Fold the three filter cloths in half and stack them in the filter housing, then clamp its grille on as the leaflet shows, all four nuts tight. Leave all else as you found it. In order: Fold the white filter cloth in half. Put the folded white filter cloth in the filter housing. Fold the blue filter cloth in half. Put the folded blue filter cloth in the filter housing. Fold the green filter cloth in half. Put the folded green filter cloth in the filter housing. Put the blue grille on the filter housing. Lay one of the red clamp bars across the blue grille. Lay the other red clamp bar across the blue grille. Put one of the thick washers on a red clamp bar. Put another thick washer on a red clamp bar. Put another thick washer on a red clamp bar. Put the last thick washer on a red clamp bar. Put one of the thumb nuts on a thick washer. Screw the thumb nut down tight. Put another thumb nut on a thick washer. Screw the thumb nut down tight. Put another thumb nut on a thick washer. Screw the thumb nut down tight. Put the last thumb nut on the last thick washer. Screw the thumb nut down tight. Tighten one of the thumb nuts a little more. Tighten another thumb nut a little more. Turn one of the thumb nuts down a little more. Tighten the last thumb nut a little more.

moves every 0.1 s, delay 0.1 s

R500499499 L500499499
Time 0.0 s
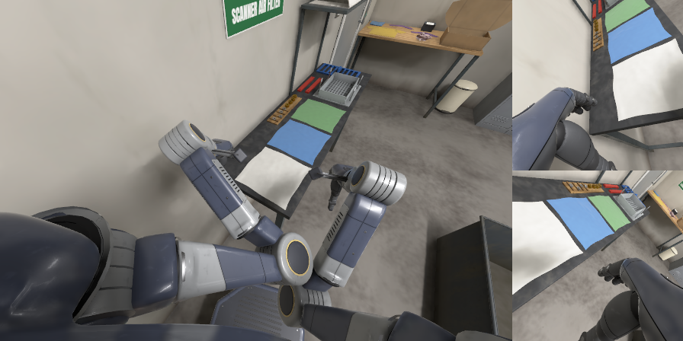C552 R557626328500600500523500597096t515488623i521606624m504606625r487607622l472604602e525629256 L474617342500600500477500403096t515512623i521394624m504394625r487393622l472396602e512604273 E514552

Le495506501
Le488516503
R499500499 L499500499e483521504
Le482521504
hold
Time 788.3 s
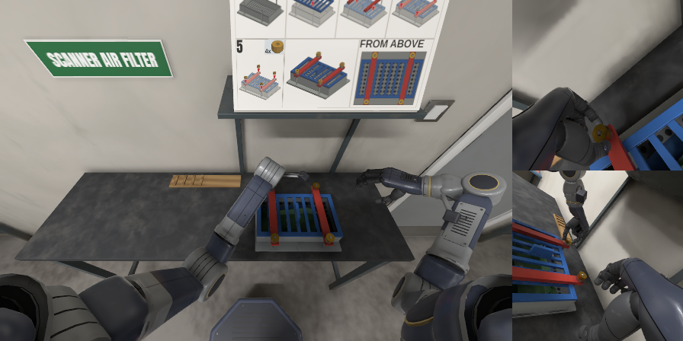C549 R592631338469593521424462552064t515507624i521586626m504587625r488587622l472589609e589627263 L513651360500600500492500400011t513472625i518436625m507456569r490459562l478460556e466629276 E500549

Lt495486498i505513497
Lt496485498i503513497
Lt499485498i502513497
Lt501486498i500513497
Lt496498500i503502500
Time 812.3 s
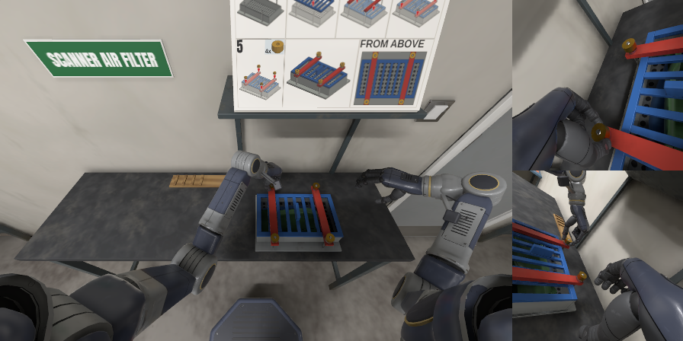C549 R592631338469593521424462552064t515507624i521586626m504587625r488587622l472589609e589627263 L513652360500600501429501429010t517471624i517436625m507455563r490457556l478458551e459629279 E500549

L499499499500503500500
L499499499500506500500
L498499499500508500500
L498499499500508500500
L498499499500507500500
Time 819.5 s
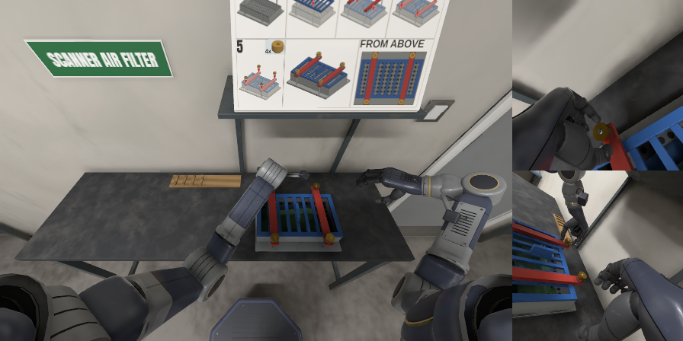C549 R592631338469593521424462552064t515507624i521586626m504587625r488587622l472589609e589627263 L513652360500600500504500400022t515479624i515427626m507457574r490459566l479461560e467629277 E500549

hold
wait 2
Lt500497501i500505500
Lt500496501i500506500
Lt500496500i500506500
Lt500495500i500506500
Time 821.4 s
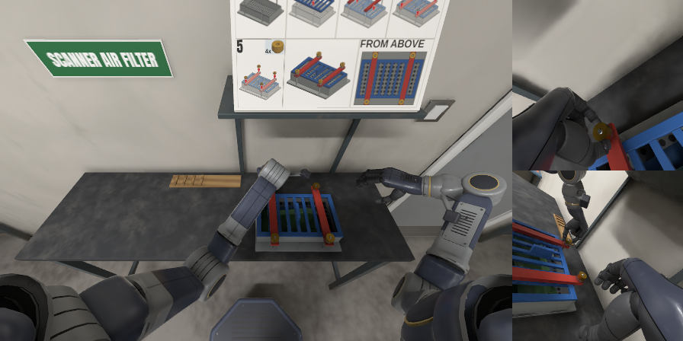C549 R592631338469593521424462552064t515507624i521586626m504587625r488587622l472589609e589627263 L513652360500600500506500400010t516471624i515437625m507456568r491460560l479460554e467629276 E500549

hold
Lm500500497l500499498
L499499499500503500500
L499499499500506500500m500499498r500499499l500499499
L499499499500507500500
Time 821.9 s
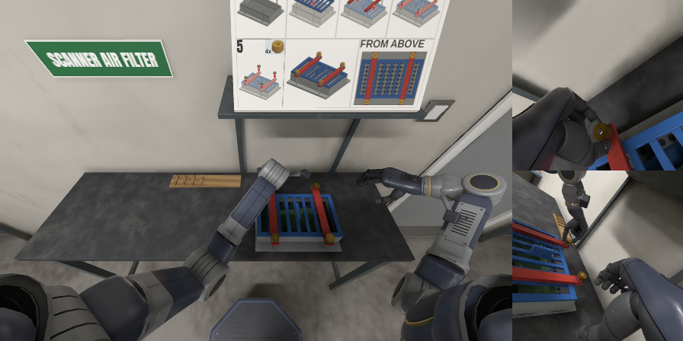C549 R592631338469593521424462552064t515507624i521586626m504587625r488587622l472589609e589627263 L513652360500600500503500400010t516471624i515437625m507456563r490459557l478459551e466629276 E500549

L499499499501508500500
L500499499501508500500
L500499499500507500500
L500499499500506500500t499470488r500499499
L500499499500504500500
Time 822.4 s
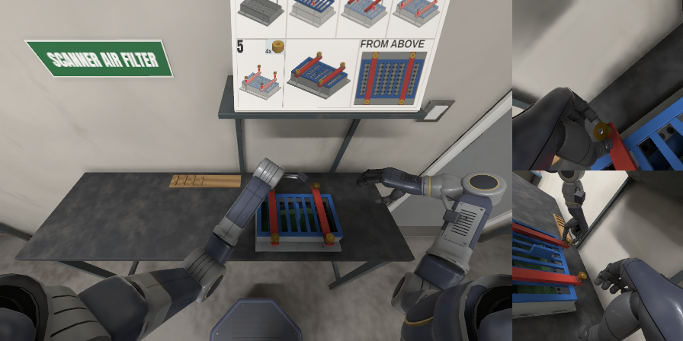C549 R592631338469593521424462552064t515507624i521586626m504587625r488587622l472589609e589627263 L513652360499600500490500401010t519471624i515437625m507455562r490458556l478458551e465630276 E500549

L500499499500503500500
L500499499500503499500t497470488
L500499499500503499500
L500499499500503500500
L501499499500505500500
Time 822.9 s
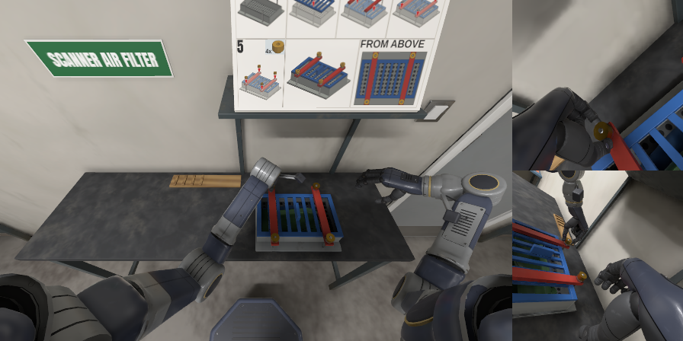C549 R592631338469593521424462552064t515507624i521586626m504587625r488587622l472589609e589627263 L512652360500600500485500401010t519471624i515437625m507455562r490457556l478458551e464630276 E500549

L501499499500507500500
L501499499501508499500
L502499498501508499500
L502498497500508500500
L502499498500508500500
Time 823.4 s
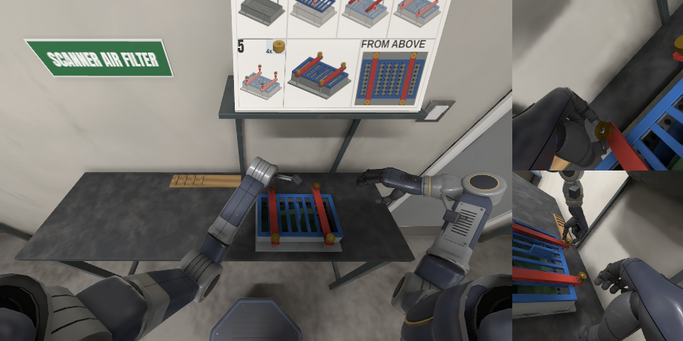C549 R592631338469593521424462552064t515507624i521586626m504587625r488587622l472589609e590627262 L512652361500600501475500403008t513470624i515438625m507455562r490457556l478458551e463630276 E500549

hold
L503498497
hold
hold
L500499499500500500500
hold
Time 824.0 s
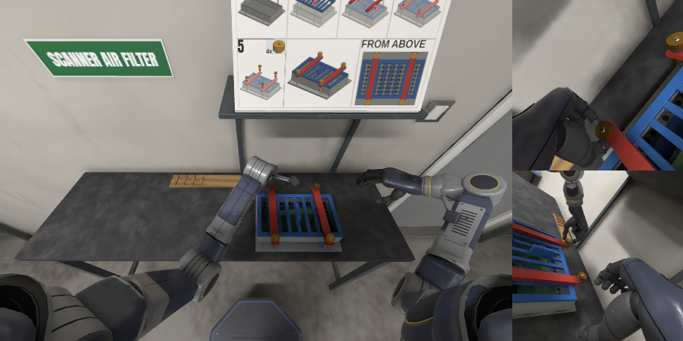C549 R592631338469593521424462552064t515507624i521586626m504587625r488587622l472589609e590627262 L512652360499600501469500405008t514469623i515438625m507455562r490457556l478458551e463630276 E500549

hold
Lt504473489
L499499499500500500500
hold
hold
hold
L499499499
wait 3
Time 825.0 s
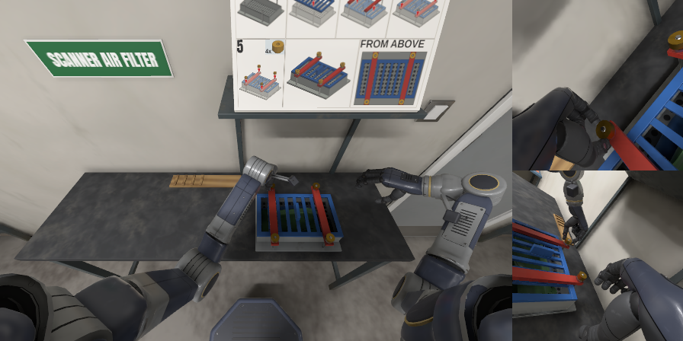C549 R592631338469593521424462552064t515507624i521586626m504587625r488587622l472589609e589627263 L511652361499600501469500405007t515469624i515438625m507455562r490457556l478458551e462630276 E500549

Lt502478492i504523491
Lt501491498i502509498
Lt500501500i500499500
Lt500502500i500498500
Lt500503500i500497500
Lt500503500i500497500
Lt500509500i500491500m500501505r500501502l500501501
Lt500508500m500502507r500502506l501502505
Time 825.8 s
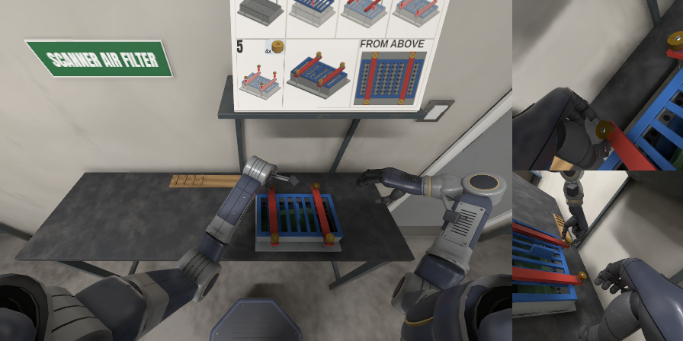C549 R592631338469593521424462552064t515507624i521586626m504587625r488587622l472589609e589627263 L511652361499600501469500405014t515474624i515434625m507455562r490457556l478458551e462630276 E500549

Lm499501509r500501504l500501504
Li500498500m499500506r500501507l500501503
Lm500499504l501502503
Lr500501504
Lm500500502r500500502l501501502
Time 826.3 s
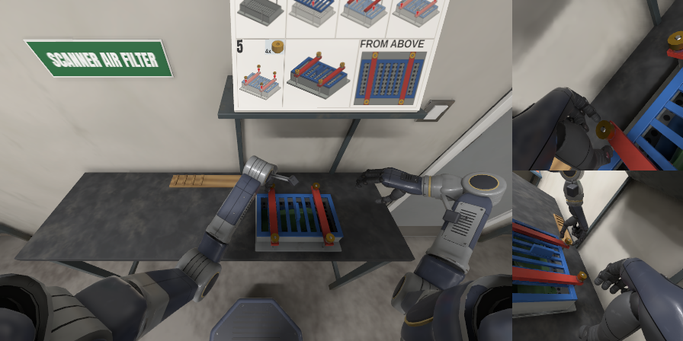C549 R592631338469593521424462552064t515507624i521586626m504587625r488587622l472589609e589627263 L511652361499600501469500405025t515481624i515426625m507456574r490460565l479462558e462630276 E500549

Ll500500501
hold
L502497498500498499500l500499501
L505493496499494498500
L505491496499491499500l500499501
L503491498500490500500
L501493498500489500500
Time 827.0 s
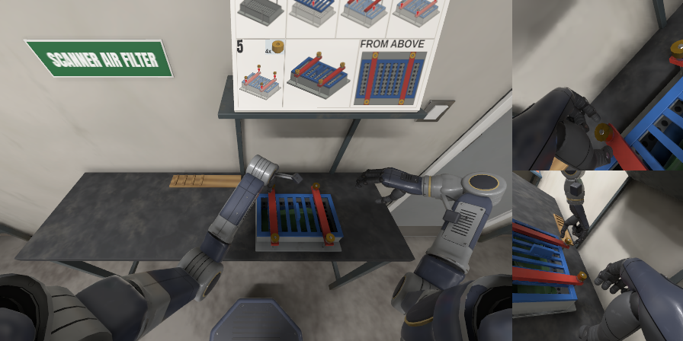C549 R592631338469593521424462552064t515507624i521586626m504587625r488587622l472589609e589627263 L513650360500600500477500403025t515481624i515426625m506457574r490460566l479461559e464630277 E500549

L500493498500489500500
L500493499500489500500
L500493499500489500500
L500493499500488500500
L499493499500489500500
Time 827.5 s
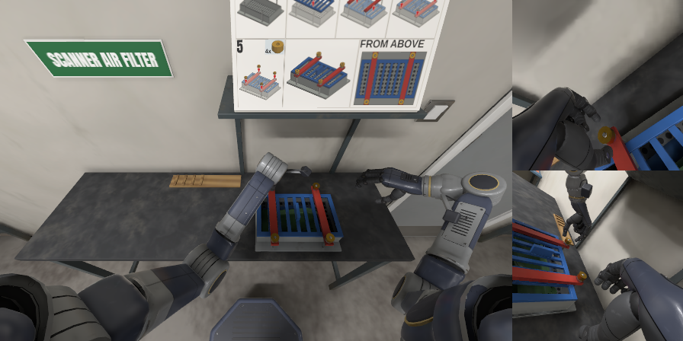C549 R592631338469593521424462552064t515507624i521586626m504587625r488587622l472589609e589627263 L514646360501600500497500400025t515481624i515426625m506457574r490460566l479461559e467628278 E500549

L499495499500493500500
hold
L499499499
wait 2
Lt500502501i500496501m500500503
Lt500511502i502487502m499497519
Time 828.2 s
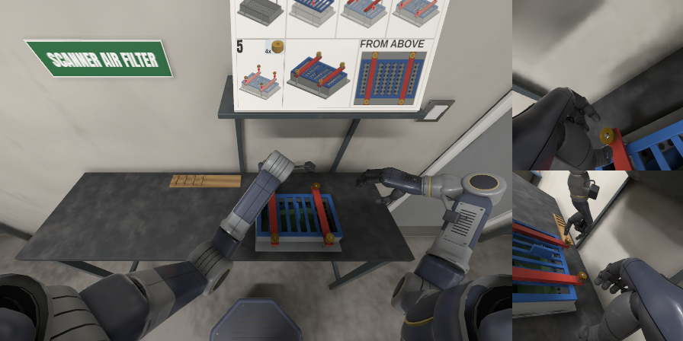C549 R592631338469593521424462552064t515507624i521586626m504587625r488587622l472589609e589627263 L514644360500600499508499400025t515481624i515426625m506457574r490460566l479461559e469626279 E500549

Lt500522501i503477500m498476541
Lt501524499i506475498m498452545
Lt500520497i506483497m501450528
Li505492498m502461508
Lm502479500
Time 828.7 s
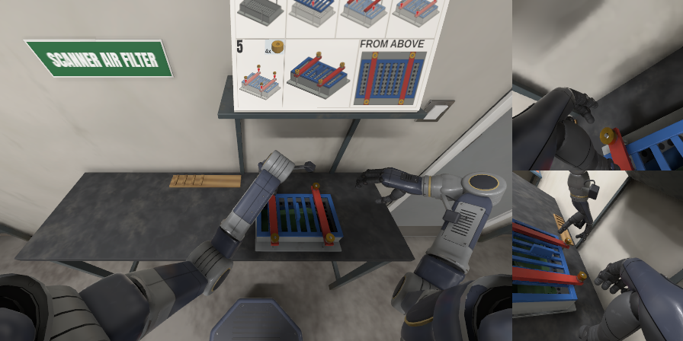C549 R592631338469593521424462552064t515507624i521586626m504587625r488587622l472589609e589627263 L514644360500600499508499400087t515507624i521396625m504414625r490460566l479461559e469626279 E500549

hold
Lm500497500
Lt500490502i500503500m500506500
L499500499t500483502i500510500m500512500
L498501499t500485501m500512500
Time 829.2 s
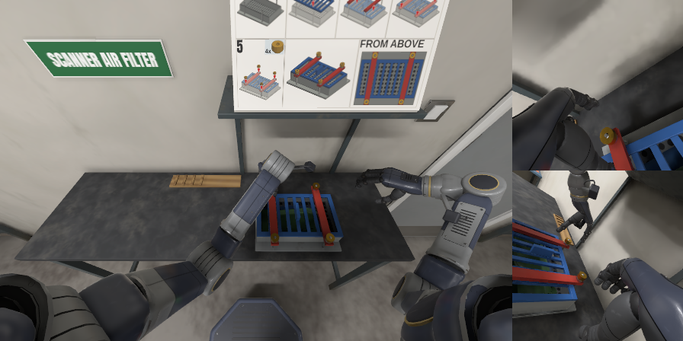C549 R592631338469593521424462552064t515507624i521586626m504587625r488587622l472589609e589627263 L514644360500600500508499400096t515510624i523400626m506395625r490460566l479461559e469626279 E500549

L498501499t500490499m500512500
L498501499t500491499i501507499m500512500
L499501499t500487500i501510500m500512500
L499501499t500494500i500511500m500512500
L498501499t500496500i500510500m500505500
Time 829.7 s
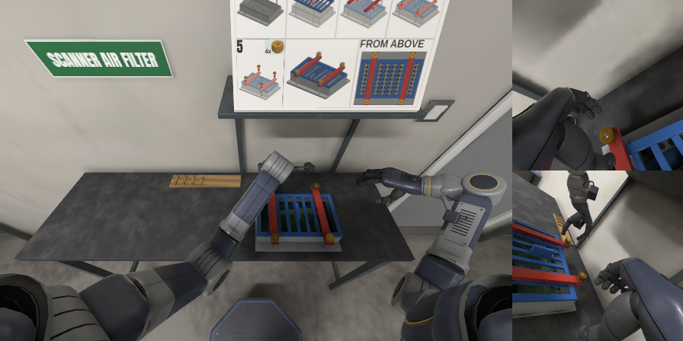C549 R592631338469593521424462552064t515507624i521586626m504587625r488587622l472589609e589627263 L514645360500600499508499400054t515486624i524416626m506418625r490460566l479461559e469627279 E500549

L498501499501499500500t500498500i500505500m500505500
L498501499t500497500i500504500
L499501499t501500500m500501500
L499501499t501493499i499505499m500504499r500500499l500500499
L499501499t500501500i500501500m500501500r500501500l501500500
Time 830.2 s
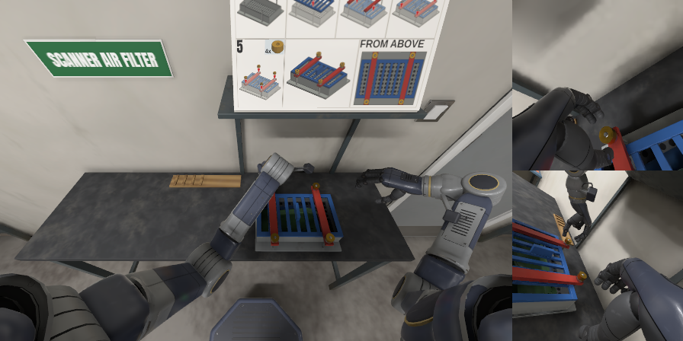C549 R592631338469593521424462552064t515507624i521586626m504587625r488587622l472589609e589627263 L513646360500600500509500400044t515483624i524424626m506424625r490460566l479461559e469627278 E500549

L498501499t500499500i500499500r500500501l500500501
L498501499r500500501l500500501
L498501499m500499500
L499501499
L499501500
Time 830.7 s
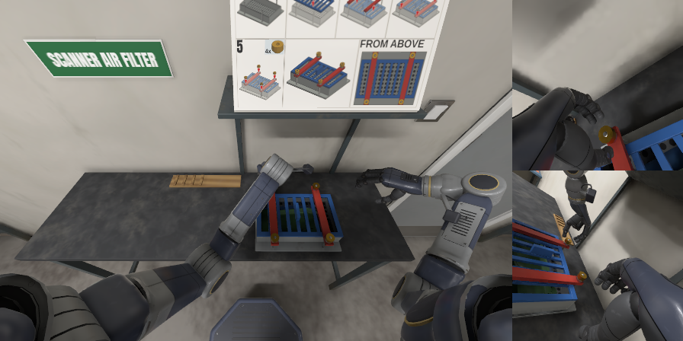C549 R592631338469593521424462552064t515507624i521586626m504587625r488587622l472589609e589627263 L513647360500600500509500400042t515482624i524425625m506425625r490460566l479461560e468627278 E500549

hold
L498500499
hold
hold
hold
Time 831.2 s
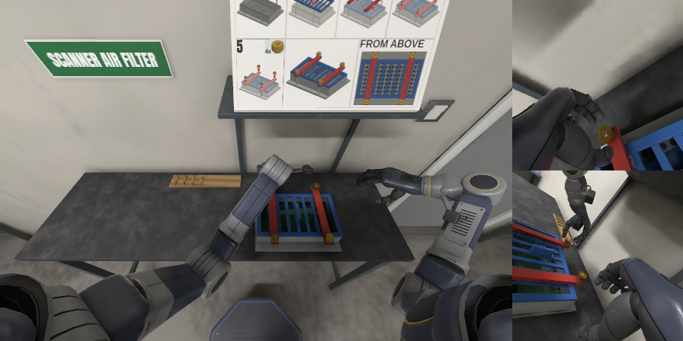C549 R592631338469593521424462552064t515507624i521586626m504587625r488587622l472589609e589627263 L513648360500600500509500400042t515482624i524425625m506425625r490460566l479461560e468628278 E500549

L500502499
L500504499
L499505499
L499505499500501500500
L499506499
L499506499
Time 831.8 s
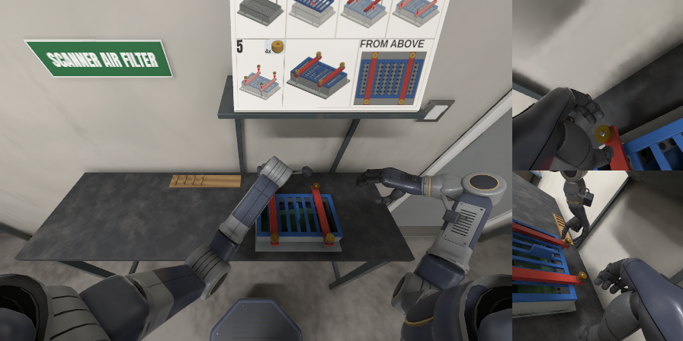C549 R592631338469593521424462552064t515507624i521586626m504587625r488587622l472589609e589627263 L513650360500600500508500400042t515482624i524425625m506425625r490460566l479461560e468628277 E500549

hold
hold
hold
Lt500495500i500505500m500505500
hold
Li500505500m500505500
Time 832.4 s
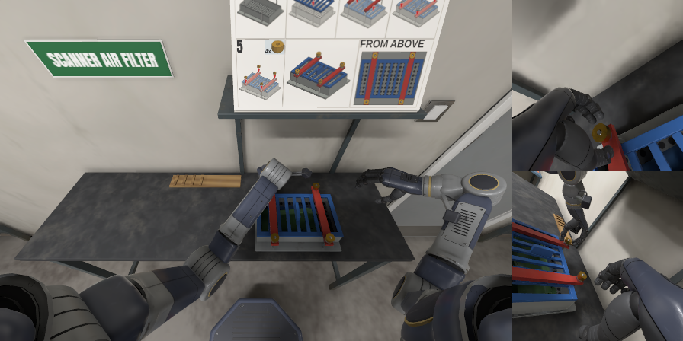C549 R592631338469593521424462552064t515507624i521586626m504587625r488587622l472589609e589627263 L513651360500600500508500400037t516479624i524427625m506427625r490460566l479461560e467628277 E500549

Lt499496500i500505500m500505500
Li500505500m500505500
Lt500497500i500505500m500505500
Lt500496500i500505500m500505500
Lt500496500i500505500m500505500
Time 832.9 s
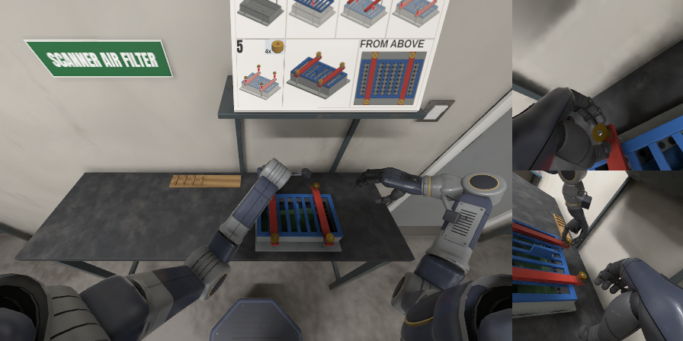C549 R592631338469593521424462552064t515507624i521586626m504587625r488587622l472589609e589627263 L513651360500600500508500400025t515475624i524435625m506434625r490460566l479461560e467628277 E500549

Lt500501500m500503500
Lt501488497i499506498m500505497r500500498l500500499
Lt502475492i498511496m500511495r500500497l501500497
Lt504466486i497515493m499515492r500500497
Li498515494r500500497l501499497
Lt503467487i498517494m499516493r500500497
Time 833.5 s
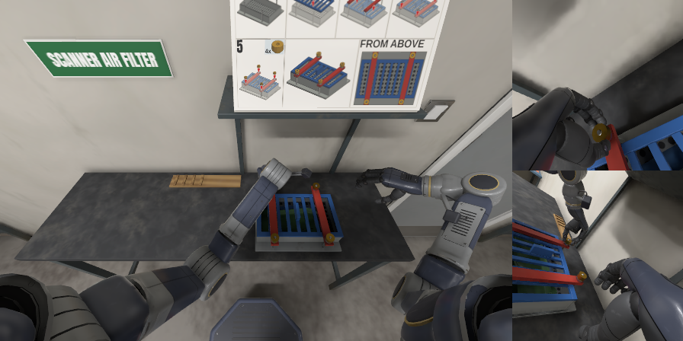C549 R592631338469593521424462552064t515507624i521586626m504587625r488587622l472589609e589627263 L513652360500600500508500400018t515471624i523438625m506438625r490460563l479461557e467628277 E500549

Lt503468487r500500497l500500498
Lr500500497l500500498
hold
Lr500499497l500499498
hold
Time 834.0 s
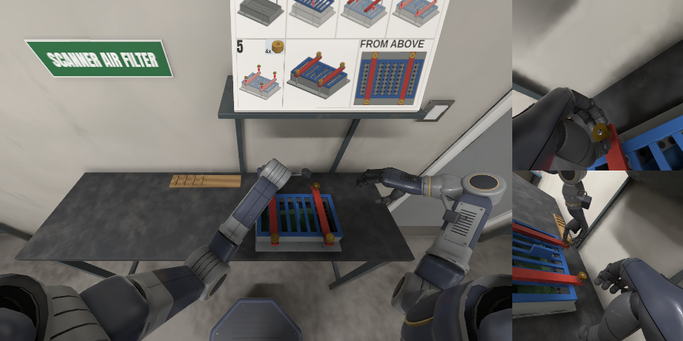C549 R592631338469593521424462552064t515507624i521586626m504587625r488587622l472589609e589627263 L513652360500600500508500400017t516471624i525439625m505439625r490460559l479460553e467628277 E500549

L499499499500502500500
L499499499500505500500r499499498l500499498
L499499499500507500500
L500499499500508500500
L500499500500508500500r500498499
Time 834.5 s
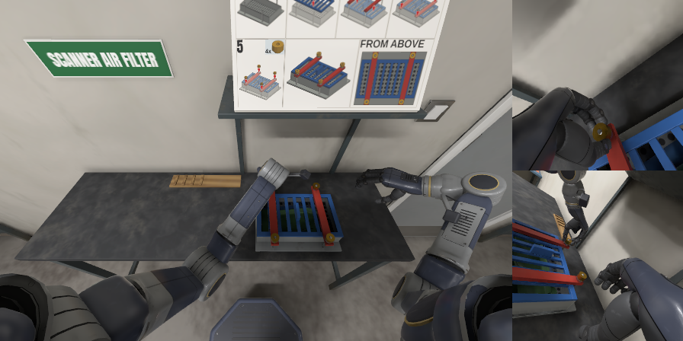C549 R592631338469593521424462552064t515507624i521586626m504587625r488587622l472589609e589627263 L513652360500600500501500400017t517471624i525439625m505439625r490458556l478458551e467629277 E500549

L500499499500508500500
L500499499500508500500
L500499499501507500500t499467486i496517493
L500499499501506500500
L499499499500505500500
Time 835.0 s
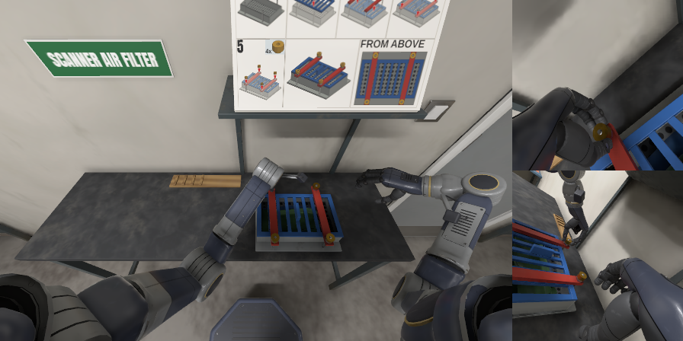C549 R592631338469593521424462552064t515507624i521586626m504587625r488587622l472589609e589627263 L513651360500600500488500401017t519471624i525439625m505439625r490457555l478458551e465629276 E500549

L499499499500504499500
L499499499500503499500t497468486m500513494
L499499499500503500500
hold
L499499499500503500500t496468487
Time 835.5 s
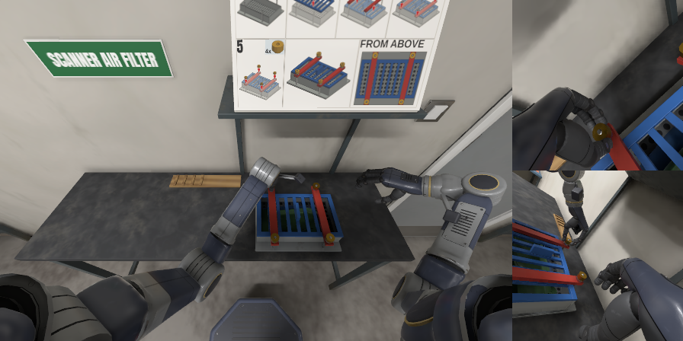C549 R592631338469593521424462552064t515507624i521586626m504587625r488587622l472589609e589627263 L513652360500600500482500402017t519471624i525438625m505439625r490457555l478458551e464630276 E500549

L499499499500503500500
L499499499500503500500
L499499499500503500500t494468486m501513494
L499499499500503500500
L499499499500503500500
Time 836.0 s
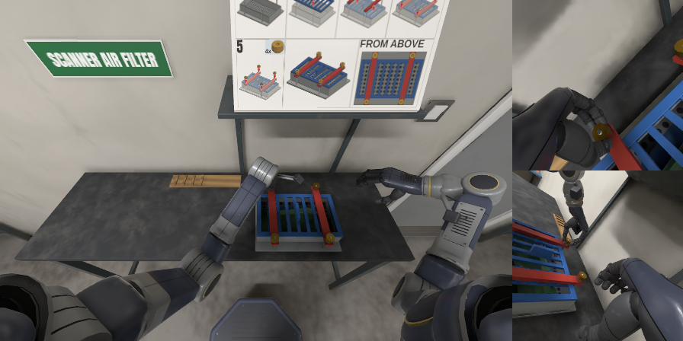C549 R592631338469593521424462552064t515507624i521586626m504587625r488587622l472589609e589627263 L513651360500600500478500403017t519471624i525438625m506439625r490457555l478458551e463630276 E500549

L499499499500503500500
L499499499500504500500
Lt493468486
L499499499500503499500
L499499499500504500500
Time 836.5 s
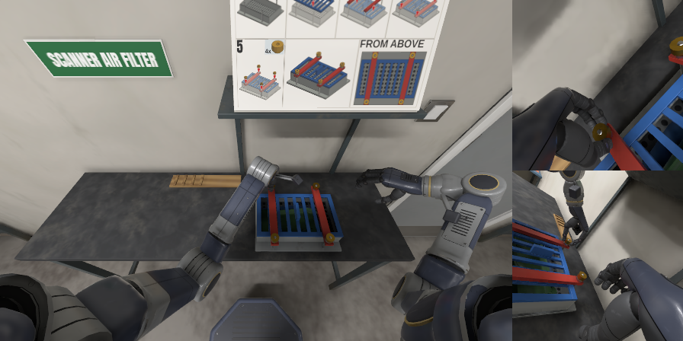C549 R592631338469593521424462552064t515507624i521586626m504587625r488587622l472589609e589627263 L513651360500600500473500404017t519471624i524438625m506439625r490457555l478458551e463630276 E500549

L499499499500504500500
Lt492468486m500513494
hold
hold
L499499499500504500500t491468486
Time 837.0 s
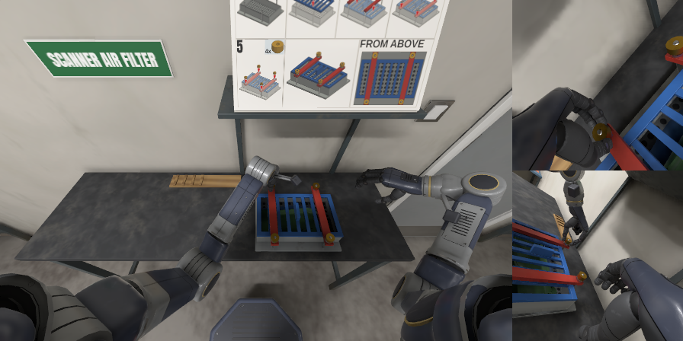C549 R592631338469593521424462552064t515507624i521586626m504587625r488587622l472589609e589627263 L513651360500600500471500404017t519471624i524438625m507439625r490457555l478458551e463630276 E500549

L499499499500507500500
L499499499500508500500
L499499499500508500500
L499499499500509500500
L499499499500509499500t490468486
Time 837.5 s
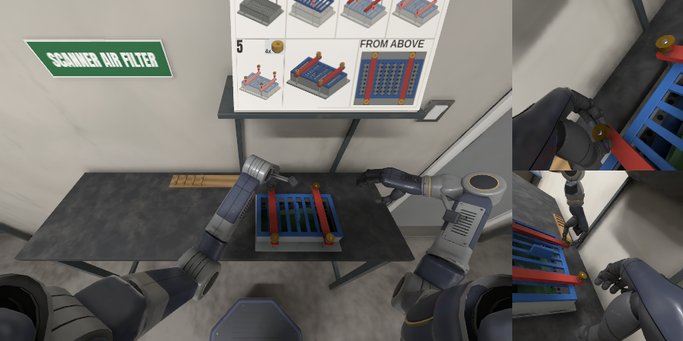C549 R592631338469593521424462552064t515507624i521586626m504587625r488587622l472589609e589627263 L513651360500600500459500409017t518471624i524439625m507439625r490457555l478458551e461630277 E500549

L498499499500506499500
L498499499500504500500
L498499499500504500500
L498499499500504500500
hold
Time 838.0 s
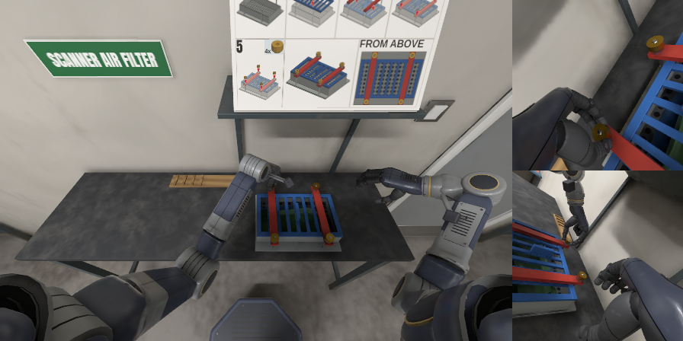C549 R592631338469593521424462552064t515507624i521586626m504587625r488587622l472589609e589627263 L513651360500600500452500412018t518471624i524439625m507439625r490457555l478458551e461630277 E500549

L498499499500504500500t489468486i497516494m499513495
L498499499500506500500
L498499500500507500500
L498499500500508500500
L498499500500508500500
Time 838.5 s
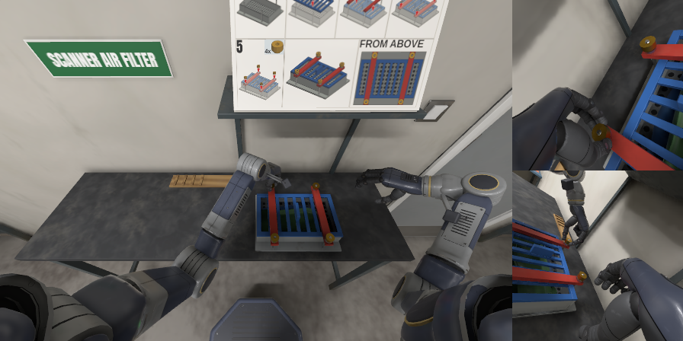C549 R592631338469593521424462552064t515507624i521586626m504587625r488587622l472589609e589627263 L513651360500600500446500416018t518471624i524438625m506439625r490457555l478458551e460630278 E500549

L498499500500509500500
L498499500500508500500
L498499500500505500500
Lt489468486m500514493
hold
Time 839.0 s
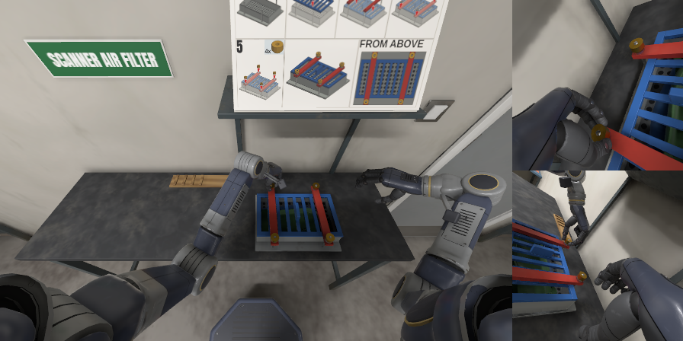C549 R592631338469593521424462552064t515507624i521586626m504587625r488587622l472589609e589627263 L513651360500600500437500422017t518471624i525440625m505438626r490457555l478458551e459629279 E500549

hold
L496499501500504500500
L496499501500507500500
L496499501500508500500
L497499501500508500500
L497499500500508500500
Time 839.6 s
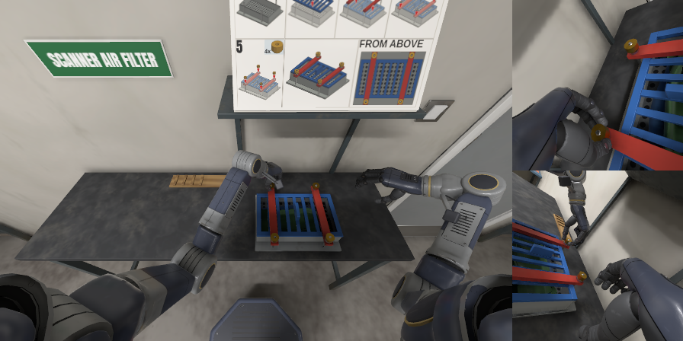C549 R592631338469593521424462552064t515507624i521586626m504587625r488587622l472589609e589627263 L513651360500600500432500427017t514471624i525440625m505438625r490457555l478458551e459629280 E500549

L498499500501508500500t501471488m500515493
L498499500500508500500
L498499498500508500500t512482494i495518492
L497499496500508500500t517491498i496514494
L496500496499507500500t515496500
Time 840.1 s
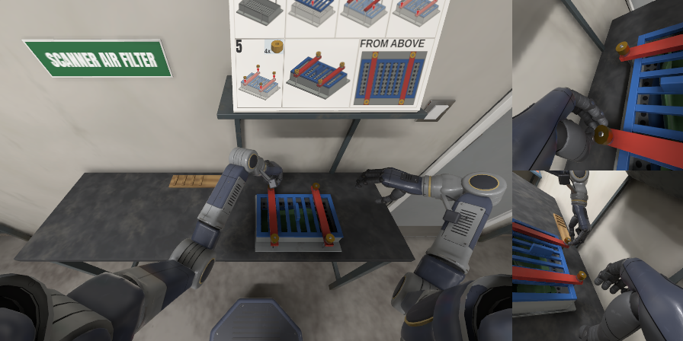C550 R592631338469593521424462553064t515507624i521586626m504587625r488587622l472589609e589627262 L513651360500600501422501438000t502447614i525442624m506443624r490457555l478458551e458628281 E500549

L496500495499507500500
L496500495499507500500t514491498i496517494m499515493
L496500495499507501500i496518494
L497500494499507501500
L497501493499505500500
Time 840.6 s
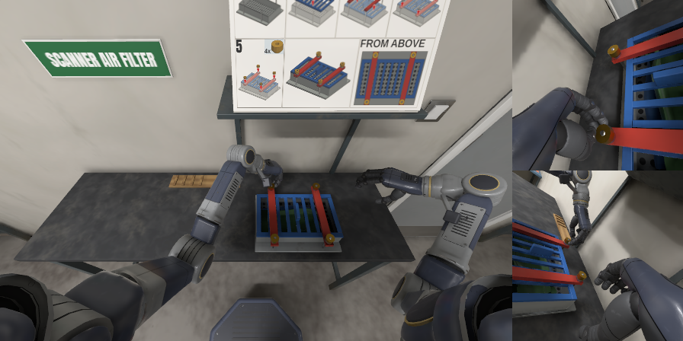C550 R592631338469593521424462553064t515507624i521586626m504587625r488587622l472589609e589627262 L513651361500600501414501450000t505446615i526441626m509443625r490457555l478458551e457626284 E500549

hold
L496501493
hold
Lt510492497
L496498493t509501502i496511496m497509495r500501502l500501501
L496496493t507519507i497496499m498495499r500502506l501502505
L496493493t505531508i499487500m498484500r500501506l500501505
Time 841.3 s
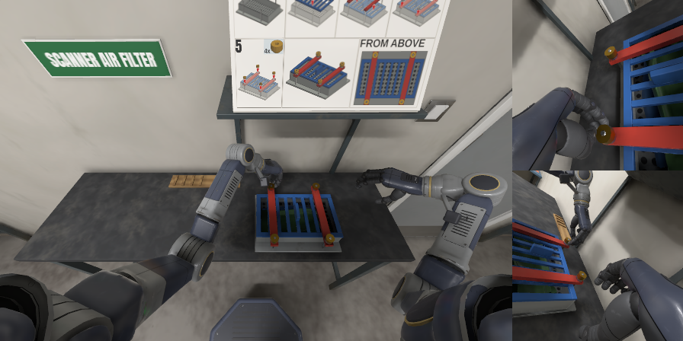C550 R592631337469593521424462553064t515507624i521586626m504587625r488587622l472589609e588627261 L513651360501600501412501452000t505446616i526440626m508442625r490458557l478459552e457626284 E500549

L496492494t506535508i500487499m499486500r500502508l501501507
L498494495t506536506i499487500m499489501r500501505
L500494499t508518502i498494500m500495500r500501503l501501503
L500493501t505503500i499498500r500500501
L500493500t502496500
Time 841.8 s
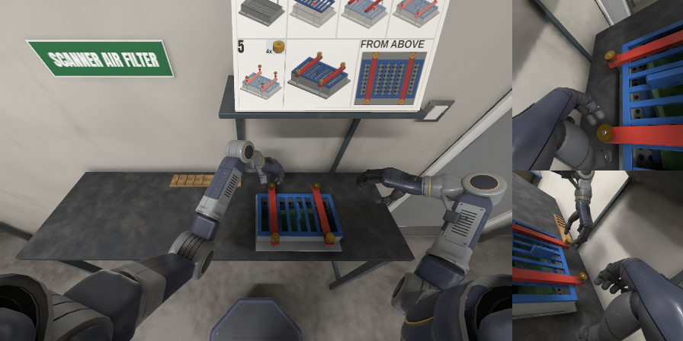C549 R592631338469593521424462552064t515507624i521586626m504587625r488587622l472589609e589627263 L513647360500600500412500452046t513486624i524424625m506426625r490460565l479461559e458625286 E500549

L499491498
L499491498
hold
L499498499
Lt500499500
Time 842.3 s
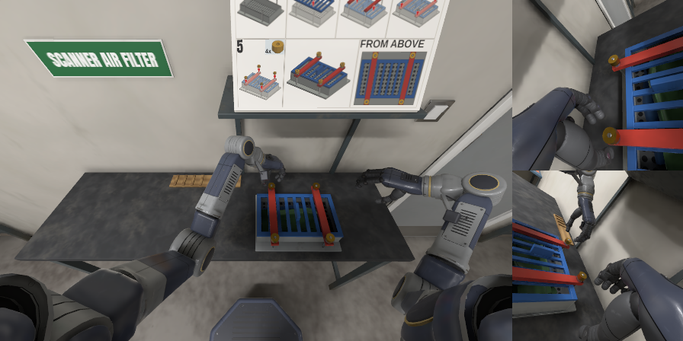C549 R592631338469593521424462552064t515507624i521586626m504587625r488587622l472589609e589627263 L513643360500600500412500452043t515482624i524425625m507424625r490460566l479461560e459624287 E500549

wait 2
Rt500498500i501503500m500501500r500499500
Rt500492501i501509501m500506501r500484496l501492501
Rt500486500i502514500m501513501r501461478l505467496
Rt501485498i502512499m502516500r502459459l507451474
Rt501489498i502509498m502513499r503473455l505463453
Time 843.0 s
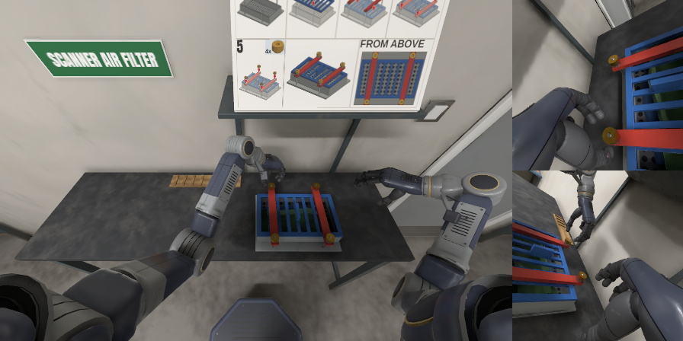C549 R592631338469593521424462552086t514496625i522598626m505596626r488556608l476564608e589627263 L513643360500600500412500452042t515482624i524425625m507424625r490460566l479461560e459624287 E500549

Ri501506498r502492471l502485459
Rl500501478
Ri500501500r500500497l500502494
R498499499t500504501i500493501m500496500r500500496l500501497 L499499498500499500500
R494501502499501499500t500512501i500483501m500488500 L499499492500493500500
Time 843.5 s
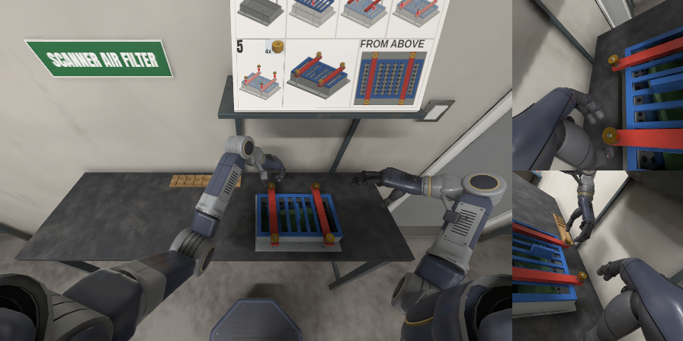C549 R592631338469593521424462552096t515488623i524606624m506606625r490540569l479539561e589627263 L513643360500600500412500452042t515482624i524425625m507424625r490460566l479461560e459624287 E500549

R490502505498501498500t500516501m500488500 L499499486500487500500
R488502506498501497500t500513500i500488500m500488500 L499499483500484500500
R488502506498502497500t499512500i500487500m500488500 L499499483500484500500
R487503506498502497500t499513500i500487500m500488500 L499499483501484500500
R488503506498501497500t500512500i500495500m500488500 L499499483500484500500
